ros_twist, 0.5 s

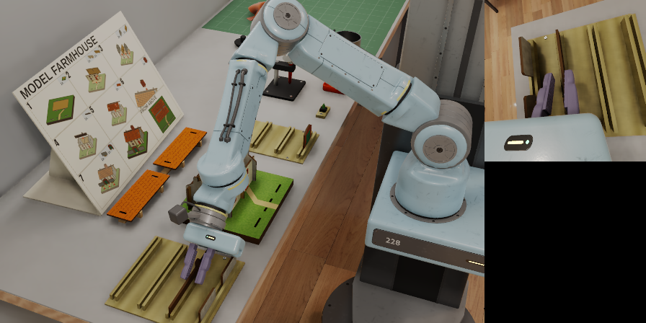R 537 -358 34, 79 -1 -62, -1 -100 0, 17. Base. Camera 1222 25 838, -75 -31 -58, -38 93 0

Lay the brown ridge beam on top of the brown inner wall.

twist: {linear: {x: 0.000, y: 0.000, z: -0.001}, angular: {x: 0.00, y: 0.00, z: 0.02}}
gripper: {position: 0.000}
cmd_vel: {linear: {x: 0.000, y: 0.000}, angular: {z: 0.000}}
